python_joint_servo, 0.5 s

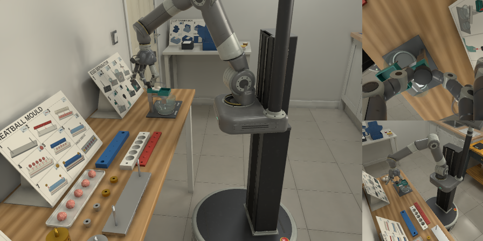R joints -8 18 -43 106 -6 72 -16, 492 -237 1047, 0 0 -100, 72 -70 1, 29, tips 0 -27 176, 30 103 173, 0 25 178, -30 94 177. Torso joints 733. Base. Camera 331 1247 1556, 0 -89 -45, -100 2 -5
arm.servo_j([-0.141, 0.311, -0.758, 1.852, -0.106, 1.255, -0.288])
arm.gripper.move(0.029)
arm.move_thumb(0.000, -0.027, 0.176)
arm.move_index(0.030, 0.103, 0.173)
arm.move_middle(0.000, 0.025, 0.178)
arm.move_ring(-0.030, 0.094, 0.177)
torso.move(0.733)
base.move(0.000, 0.000, 0.000)

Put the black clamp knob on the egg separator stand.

arm.servo_j([-0.313, 0.400, -1.001, 1.844, 0.013, 1.303, 0.664])
arm.gripper.move(0.014)
arm.move_thumb(0.000, -0.018, 0.173)
arm.move_index(0.030, 0.108, 0.169)
arm.move_middle(0.000, 0.009, 0.173)
